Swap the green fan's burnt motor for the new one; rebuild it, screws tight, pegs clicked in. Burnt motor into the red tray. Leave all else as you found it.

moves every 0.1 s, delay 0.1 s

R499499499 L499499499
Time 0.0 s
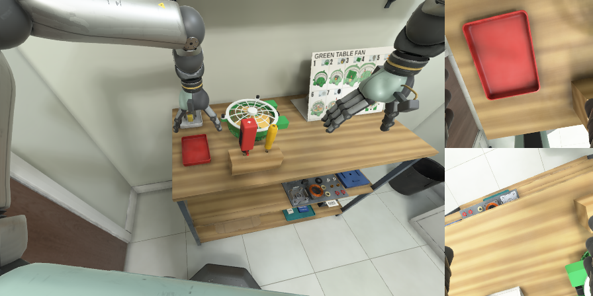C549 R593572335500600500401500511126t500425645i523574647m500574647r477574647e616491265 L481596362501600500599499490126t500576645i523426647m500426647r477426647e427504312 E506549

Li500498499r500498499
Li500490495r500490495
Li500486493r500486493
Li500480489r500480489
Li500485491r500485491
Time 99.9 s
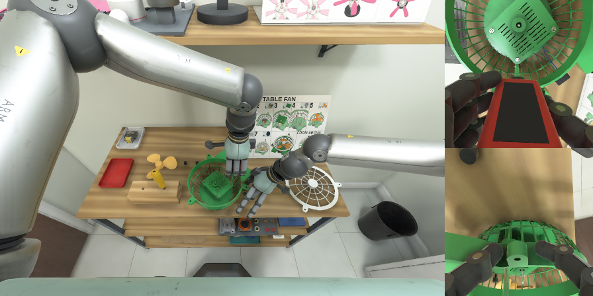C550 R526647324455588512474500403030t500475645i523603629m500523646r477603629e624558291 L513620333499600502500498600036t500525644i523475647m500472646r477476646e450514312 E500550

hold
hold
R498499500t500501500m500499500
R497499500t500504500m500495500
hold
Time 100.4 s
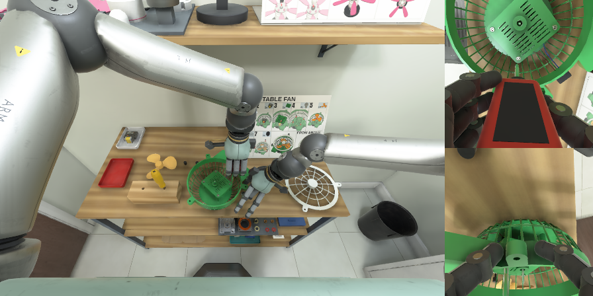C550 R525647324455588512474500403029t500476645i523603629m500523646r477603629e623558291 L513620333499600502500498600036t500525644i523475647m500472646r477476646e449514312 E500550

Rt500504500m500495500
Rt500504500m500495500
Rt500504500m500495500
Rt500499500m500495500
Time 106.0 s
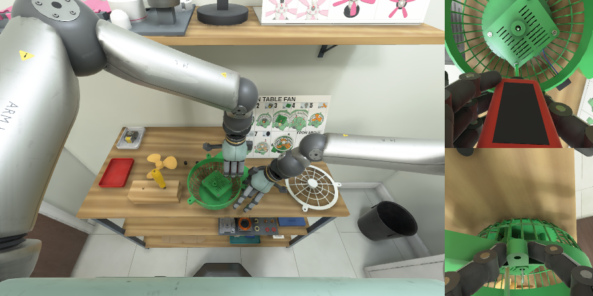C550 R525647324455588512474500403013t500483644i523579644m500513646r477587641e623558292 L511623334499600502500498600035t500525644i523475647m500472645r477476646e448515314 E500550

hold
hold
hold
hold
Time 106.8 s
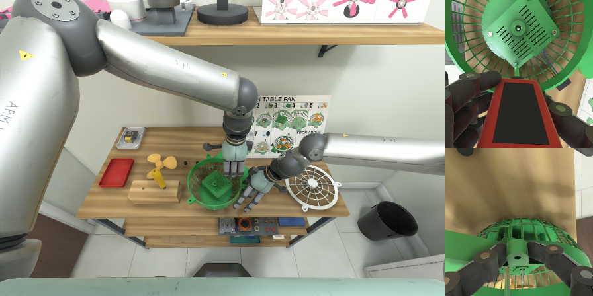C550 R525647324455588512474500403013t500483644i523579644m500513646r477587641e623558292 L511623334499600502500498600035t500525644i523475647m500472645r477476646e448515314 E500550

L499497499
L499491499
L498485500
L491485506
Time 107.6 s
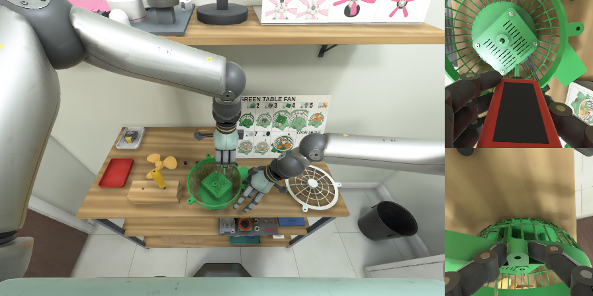C550 R524647324455588512474500403013t500483644i523579644m500513646r477587641e623558291 L501618343499600502500498600035t500525644i523475647m500472645r477476646e441512312 E500550

L484507515500500500500
L491506506
L497501501
L499498499
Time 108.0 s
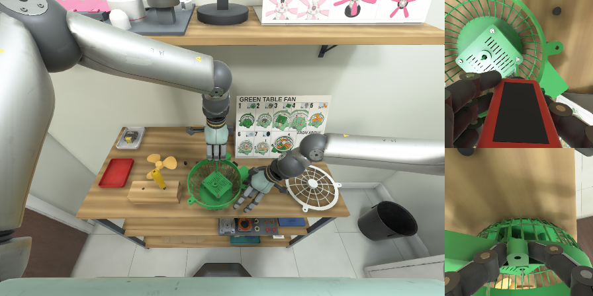C550 R525647324455588512474500403013t500483644i523579644m500513646r477587641e623558291 L497620348499600502500498600035t500525644i523475647m500472645r477476646e439514312 E500550

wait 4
L500498498
hold
hold
hold
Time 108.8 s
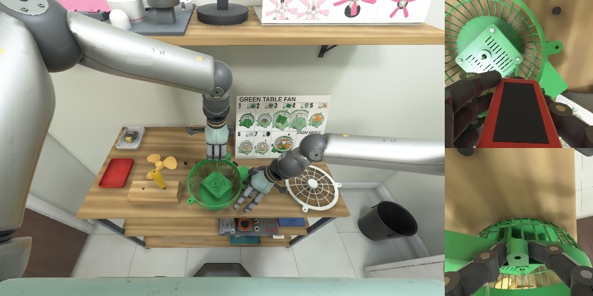C550 R525647324455588512474500403013t500483644i523579644m500513646r477587641e623558291 L497620348499600502500498600035t500525644i523475647m500472645r477476646e439514312 E500550

L496502500
L494504500
L495505500
L497504499
L499504499
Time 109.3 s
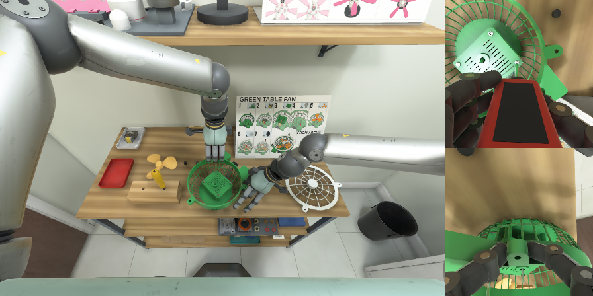C550 R525647324455588512474500403013t500483644i523579644m500513646r477587641e623558291 L496622348499600502500498600035t500525644i523475647m500472645r477476646e438515313 E500550

L499504498
L499504498
L499503499
L499504499
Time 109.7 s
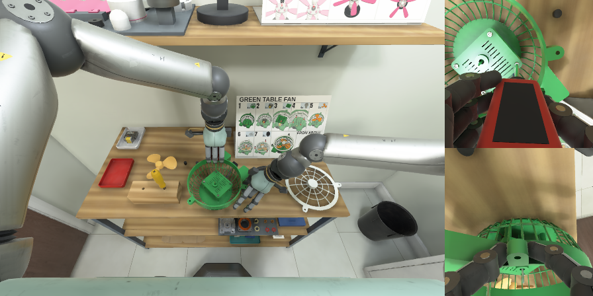C550 R525648324455588512474500403013t500483644i523579644m500513646r477587641e623558291 L496624348499600502500498600035t500525644i523475647m500472645r477476646e438516313 E500550

L499505499
hold
hold
hold
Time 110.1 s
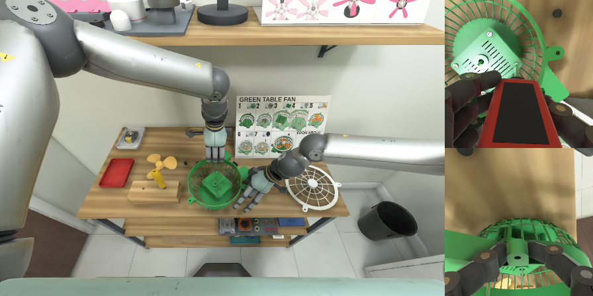C550 R525648324455588512474500403013t500483644i523579644m500513646r477587641e623558292 L496624349499600502500498600035t500525644i523475647m500472645r477476646e439516314 E500550

hold
hold
hold
hold
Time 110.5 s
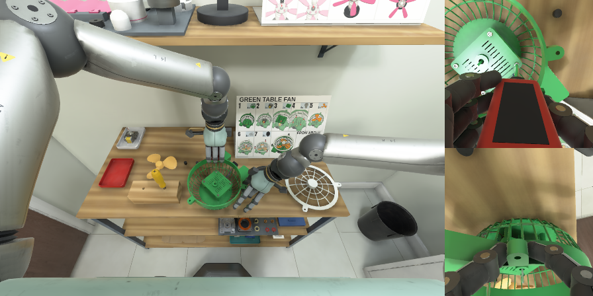C550 R525648324455588512474500403013t500483644i523579644m500513646r477587641e623558292 L496624349499600502500498600035t500525644i523475647m500472645r477476646e439516314 E500550

hold
hold
hold
hold
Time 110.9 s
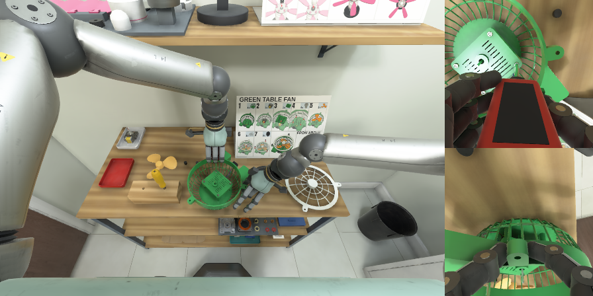C550 R525648324455588512474500403013t500483644i523579644m500513646r477587641e623558292 L496624349499600502500498600035t500525644i523475647m500472645r477476646e439516314 E500550

hold
hold
hold
hold
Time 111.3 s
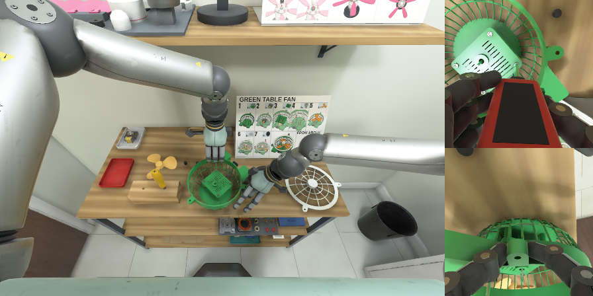C550 R525648324455588512474500403013t500483644i523579644m500513646r477587641e623558292 L496624349499600502500498600035t500525644i523475647m500472645r477476646e439516314 E500550

hold
hold
hold
hold
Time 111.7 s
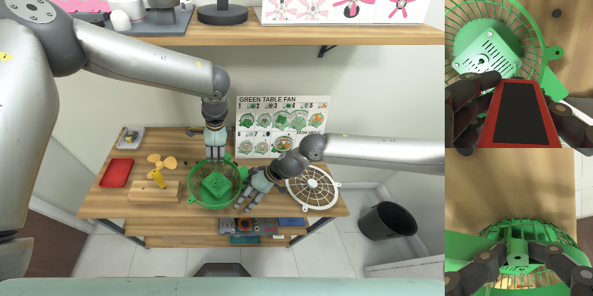C550 R525648324455588512474500403013t500483644i523579644m500513646r477587641e623558292 L496623349499600502500498600035t500525644i523475647m500472645r477476646e439516314 E500550

hold
hold
hold
hold
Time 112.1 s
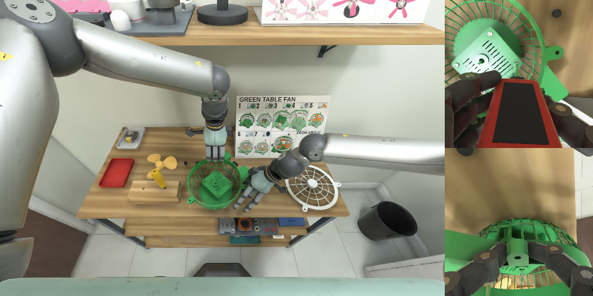C550 R525648324455588512474500403013t500483644i523579644m500513646r477587641e623558292 L496623349499600502500498600035t500525644i523475647m500472645r477476646e439516314 E500550

hold
hold
L498508498500500500500
hold
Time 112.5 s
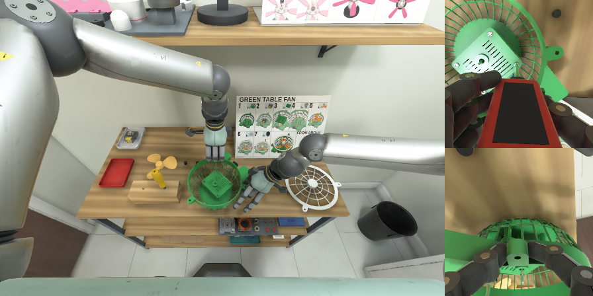C550 R525648324455588512474500403013t500483644i523579644m500513646r477587641e623558292 L496623349499600502500498600035t500525644i523475647m500472645r477476646e439516314 E500550

hold
hold
hold
hold
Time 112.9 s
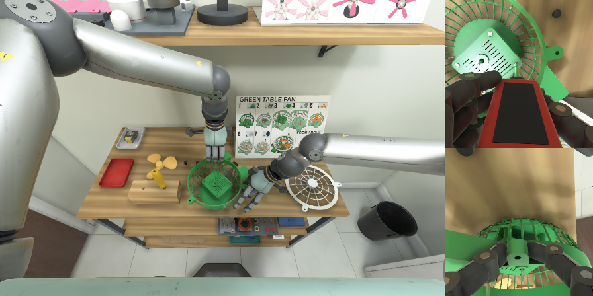C550 R525648324455588512474500403013t500483644i523579644m500513646r477587641e623558292 L496623349499600502500498600035t500525644i523475647m500472645r477476646e439516314 E500550

hold
hold
hold
hold
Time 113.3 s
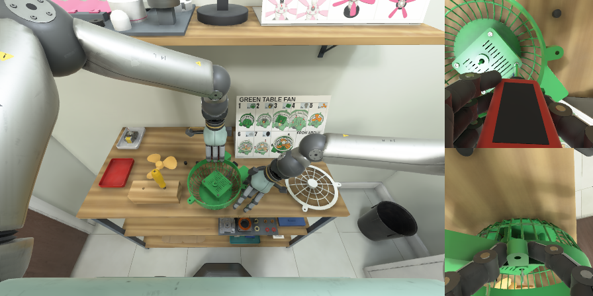C550 R525648324455588512474500403013t500483644i523579644m500513646r477587641e623558292 L496623349499600502500498600035t500525644i523475647m500472645r477476646e439516314 E500550

hold
hold
hold
L498502498
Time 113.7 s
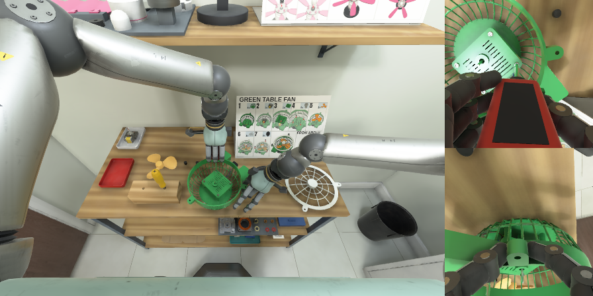C550 R525648324455588512474500403013t500483644i523579644m500513646r477587641e623558292 L496623349499600502500498600035t500525644i523475647m500472645r477476646e439516314 E500550

L498497498
L499491498
L498486497
L494485492
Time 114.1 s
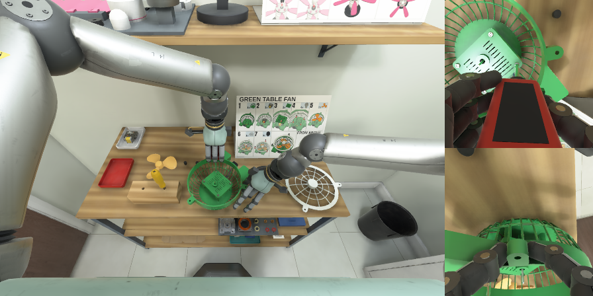C550 R525647324455588512474500403013t500483644i523579644m500513646r477587641e623558291 L496621348499600502500498600035t500525644i523475647m500472645r477476646e438514312 E500550

L488488485
L480493477
L475498472e473493493
L478503476e479497495
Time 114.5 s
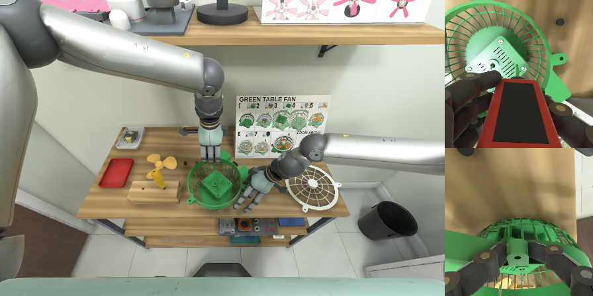C550 R524647324455588512474500403013t500483644i523579644m500513646r477587641e623558291 L490618341499600502500498600035t500525644i523475647m500472645r477476646e428510310 E500550

L486507484e488503499
L493506491e496504501
hold
hold
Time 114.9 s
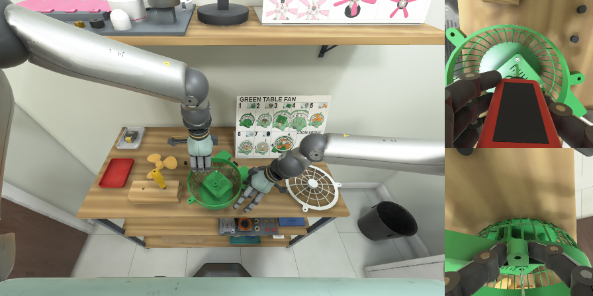C550 R525647324455588512474500403013t500483644i523579644m500513646r477587641e623558291 L485620336499600502500498600035t500525644i523475647m500472645r477476646e425511309 E500550

hold
L497501500
L495504501
L496505500
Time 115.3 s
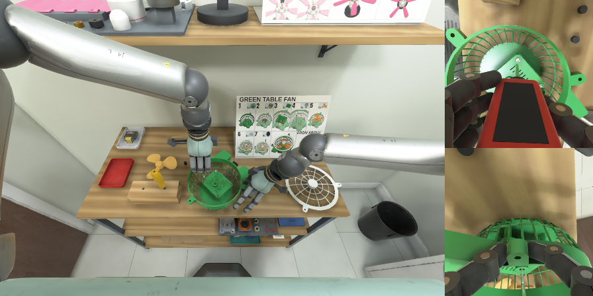C550 R525647324455588512474500403013t500483644i523579644m500513646r477587641e623558291 L484621336499600502500498600035t500525644i523475647m500472645r477476646e425511310 E500550

L498505499
L499504499
L499504498
L500503498
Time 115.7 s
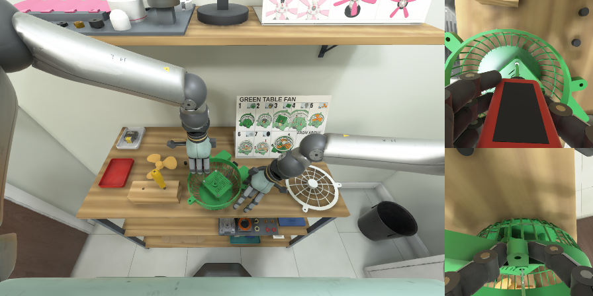C550 R525647324455588512474500403013t500483644i523579644m500513646r477587641e623558291 L484624336499600502500498600035t500525644i523475647m500472645r477476646e425513310 E500550

L499503498
L499504499
L499505499
hold
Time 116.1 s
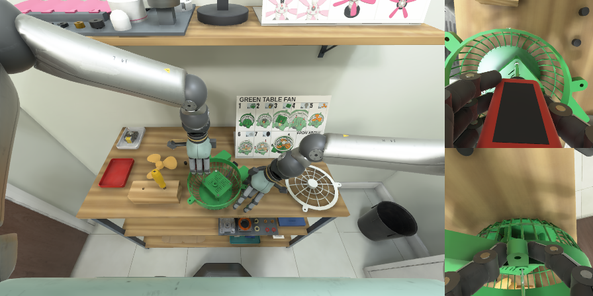C550 R525648324455588512474500403013t500483644i523579644m500513646r477587641e623558292 L484624337499600502500498600035t500525644i523475647m500472645r477476646e425513311 E500550

hold
hold
L499506498
hold
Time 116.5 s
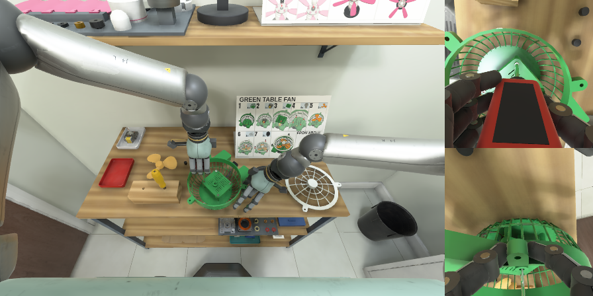C550 R525648324455588512474500403013t500483644i523579644m500513646r477587641e623558292 L484624337499600502500498600035t500525644i523475647m500472645r477476646e425513311 E500550

hold
hold
hold
hold
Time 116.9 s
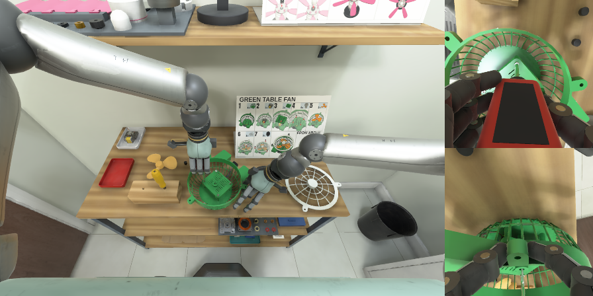C550 R525648324455588512474500403013t500483644i523579644m500513646r477587641e623558292 L484624337499600502500498600035t500525644i523475647m500472645r477476646e425513311 E500550

hold
hold
hold
hold
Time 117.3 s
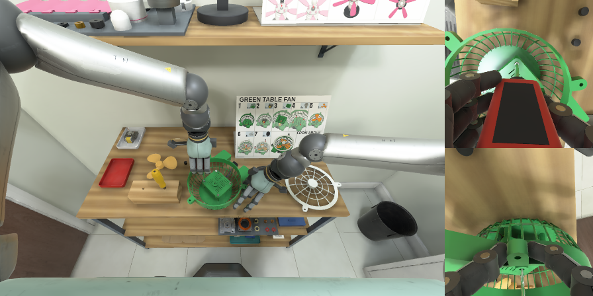C550 R525648324455588512474500403013t500483644i523579644m500513646r477587641e623558292 L484623337499600502500498600035t500525644i523475647m500472645r477476646e425513311 E500550

hold
hold
hold
hold
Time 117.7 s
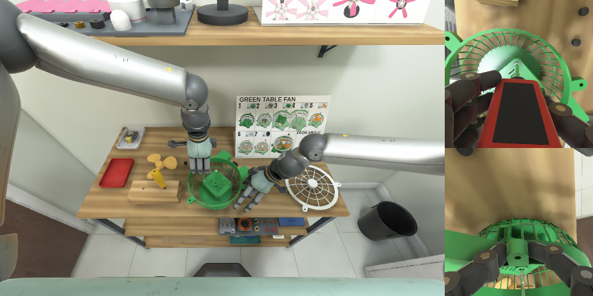C550 R525648324455588512474500403013t500483644i523579644m500513646r477587641e623558292 L484624337499600502500498600035t500525644i523475647m500472645r477476646e425513311 E500550

hold
hold
hold
hold
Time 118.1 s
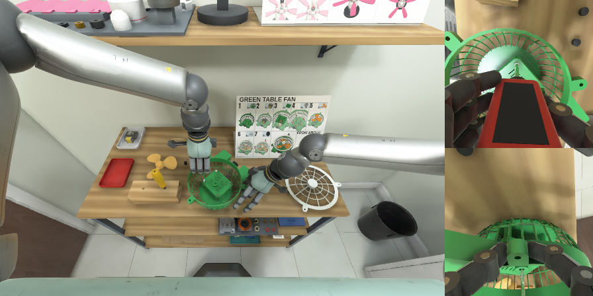C550 R525648324455588512474500403013t500483644i523579644m500513646r477587641e623558292 L484623337499600502500498600035t500525644i523475647m500472645r477476646e425513311 E500550

hold
hold
hold
hold
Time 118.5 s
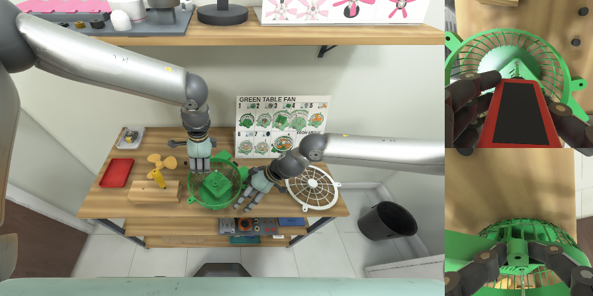C550 R525648324455588512474500403013t500483644i523579644m500513646r477587641e623558292 L484623337499600502500498600035t500525644i523475647m500472645r477476646e425513311 E500550

hold
hold
hold
hold
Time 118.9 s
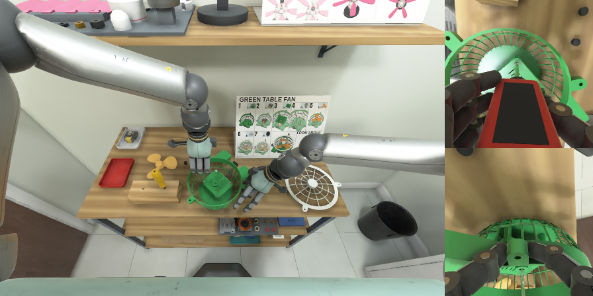C550 R525648324455588512474500403013t500483644i523579644m500513646r477587641e623558292 L484623337499600502500498600035t500525644i523475647m500472645r477476646e425513311 E500550

hold
hold
hold
hold
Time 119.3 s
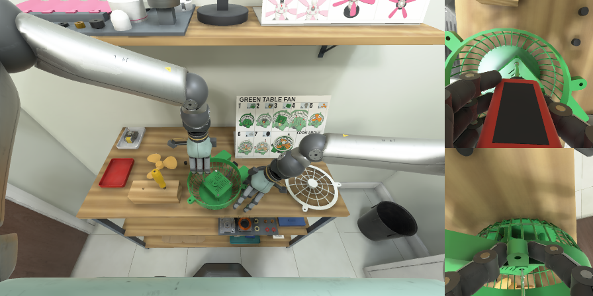C550 R525648324455588512474500403013t500483644i523579644m500513646r477587641e623558292 L484623337499600502500498600035t500525644i523475647m500472645r477476646e425513311 E500550

hold
hold
hold
hold
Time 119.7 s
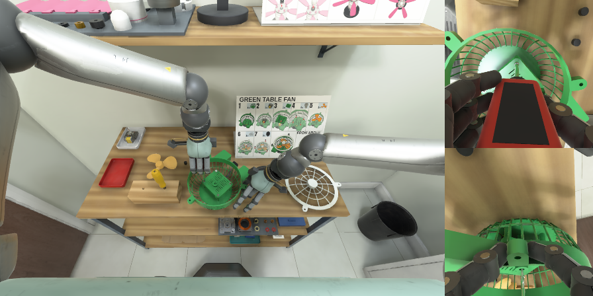C550 R525648324455588512474500403013t500483644i523579644m500513646r477587641e623558292 L484623337499600502500498600035t500525644i523475647m500472645r477476646e425513311 E500550

L498502498
L498495498
L499489499
L501483497
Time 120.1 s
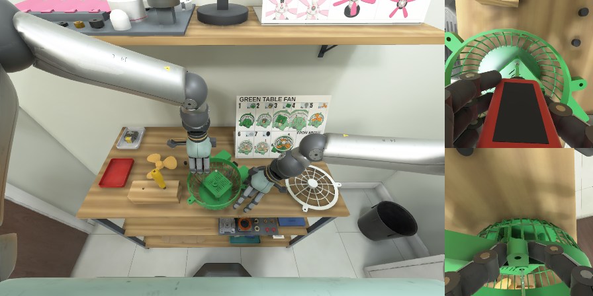C550 R525647324455588512474500403013t500483644i523579644m500513646r477587641e623558291 L484622336499600502500498600035t500525644i523475647m500472645r477476646e424512309 E500550

L510482488
L521485478
L531492471e523495502
L534500469e528499504
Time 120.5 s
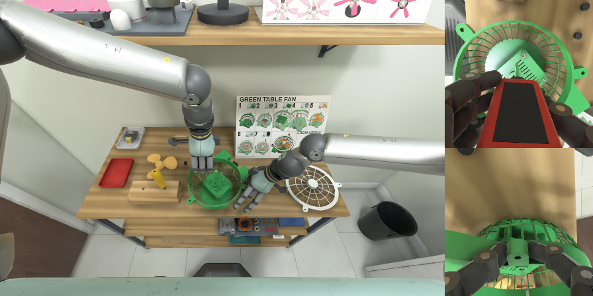C550 R525647324455588512474500403013t500483644i523579644m500513646r477587641e623558291 L490616330499600502500498600035t500525644i523475647m500472645r477476646e429508309 E500550

L527508474e524505506
L517512482e517509506
L506508492e508507504
L501502496e503502501
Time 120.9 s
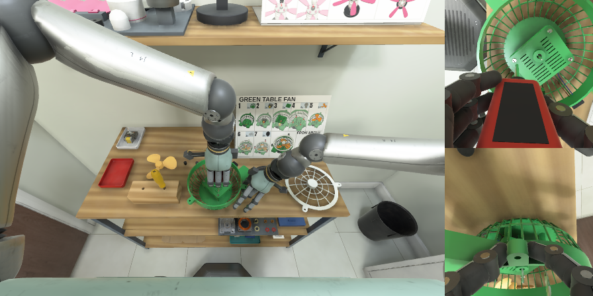C550 R524647324455588512474500403013t500483644i523579644m500513646r477587641e623558291 L500620321499600502500498600035t500525644i523475647m500472645r477476646e437511311 E500550

hold
hold
L495501499
L492504499
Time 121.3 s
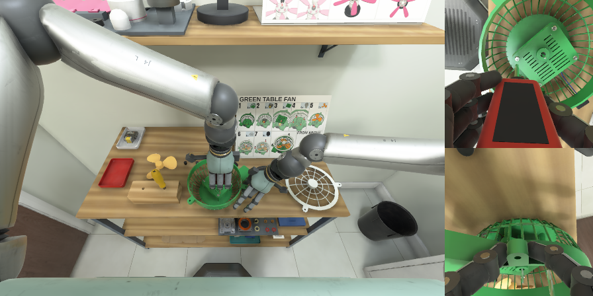C550 R525647324455588512474500403013t500483644i523579644m500513646r477587641e623558291 L500620321499600502500498600035t500525644i523475647m500472645r477476646e437510311 E500550

L493505499
L497505499
L499505499
L500504498
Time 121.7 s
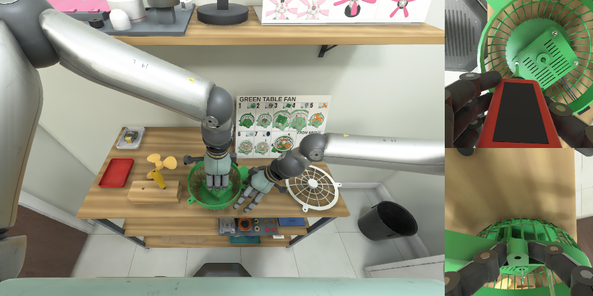C550 R525647324455588512474500403013t500483644i523579644m500513646r477587641e623558291 L499623321499600502500498600035t500525644i523475647m500472645r477476646e436512312 E500550

L499503498
L499502499
L498503499
L498504499
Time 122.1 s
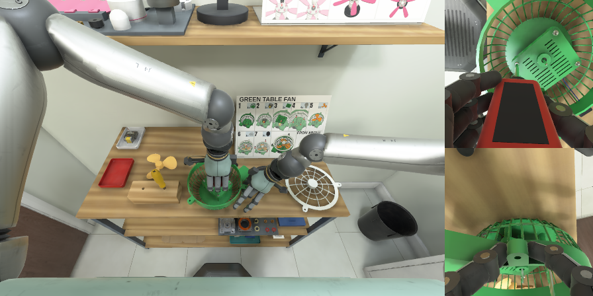C550 R525647324455588512474500403013t500483644i523579644m500513646r477587641e623558292 L499624321499600502500498600035t500525644i523475647m500472645r477476646e436513312 E500550

hold
hold
hold
hold
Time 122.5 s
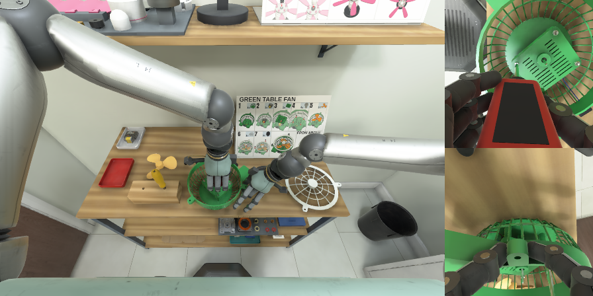C550 R525647324455588512474500403013t500483644i523579644m500513646r477587641e623558292 L499624321499600502500498600035t500525644i523475647m500472645r477476646e436513312 E500550

hold
hold
hold
hold
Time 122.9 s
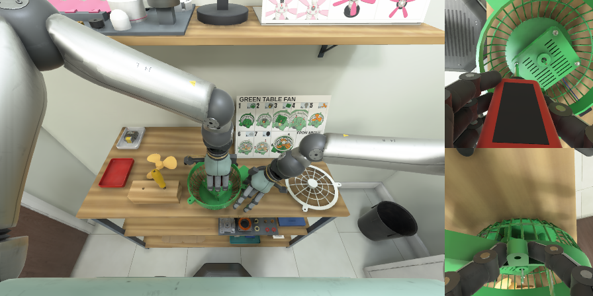C550 R525647324455588512474500403013t500483644i523579644m500513646r477587641e623558292 L499624321499600502500498600035t500525644i523475647m500472645r477476646e436513312 E500550

hold
hold
hold
hold
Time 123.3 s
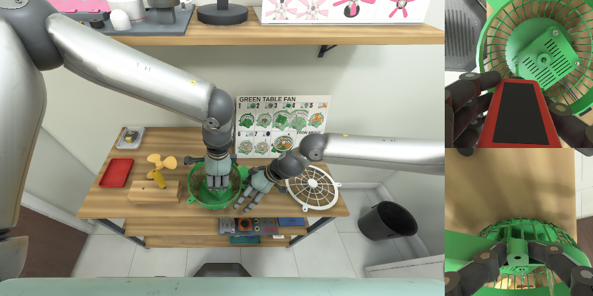C550 R525647324455588512474500403013t500483644i523579644m500513646r477587641e623558292 L499624321499600502500498600035t500525644i523475647m500472645r477476646e436513312 E500550

hold
L498506498
hold
hold
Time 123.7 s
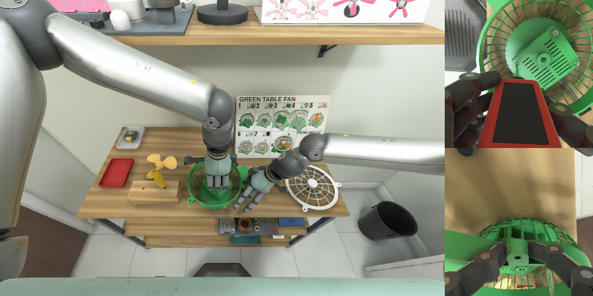C550 R525647324455588512474500403013t500483644i523579644m500513646r477587641e623558292 L499623321499600502500498600035t500525644i523475647m500472645r477476646e436513312 E500550

hold
hold
hold
hold
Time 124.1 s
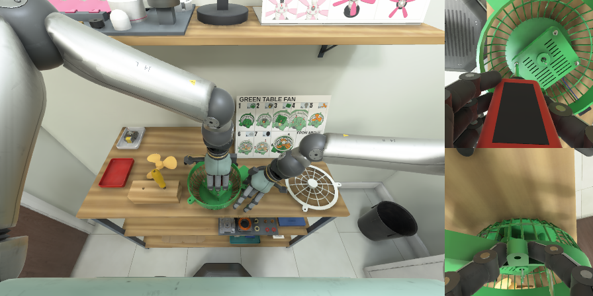C550 R525647324455588512474500403013t500483644i523579644m500513646r477587641e623558292 L499623321499600502500498600035t500525644i523475647m500472645r477476646e436512312 E500550

hold
hold
hold
hold
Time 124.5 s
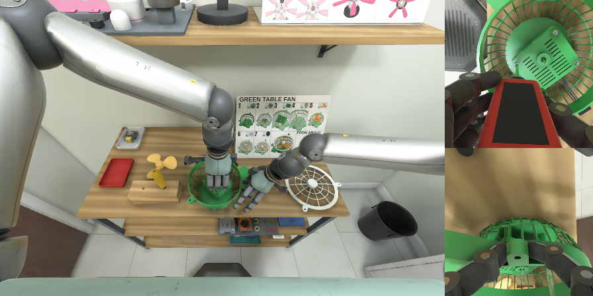C550 R525647324455588512474500403013t500483644i523579644m500513646r477587641e623558292 L499623321499600502500498600035t500525644i523475647m500472645r477476646e436512312 E500550

hold
hold
hold
hold
